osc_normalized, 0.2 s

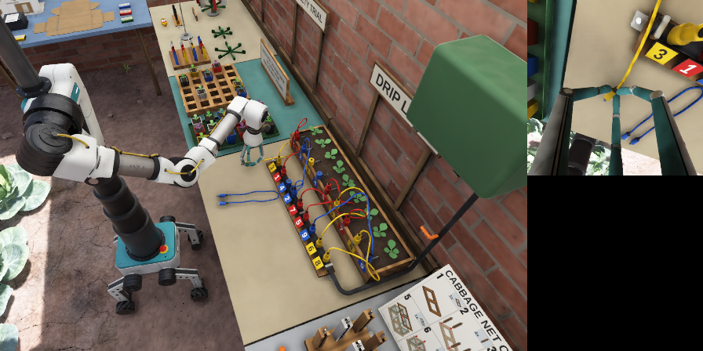R 569 90 45, -14 0 -99, 5 -100 -1, 8, tips 0 -14 199, 6 6 198, -6 6 197. Base. Camera 476 -849 1156, 10 61 -79, 98 -18 -1

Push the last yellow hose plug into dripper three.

[0.076, -0.069, 0.183, 0.047, -0.206, 0.052, 1.00, 0.000, 0.000, 0.000, 0.000, 0.000, 0.000, 0.002, 0.001, -0.006, 0.000, 0.000, 0.000]
